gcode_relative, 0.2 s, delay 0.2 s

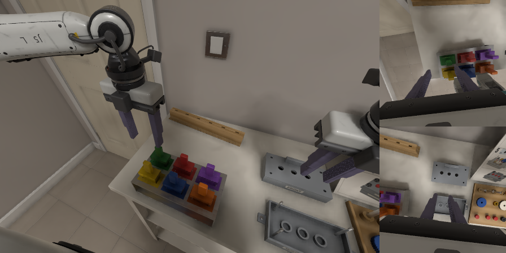R 404 -200 188, 20 -2 -98, -11 -99 0, 34. L 394 223 184, 0 -1 -100, -12 -99 1, 74. Base. Camera 149 24 501, 70 21 -69, 28 -96 0

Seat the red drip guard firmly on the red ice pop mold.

T2 G91 G1 X0.0 Y-9.2 Z0.5
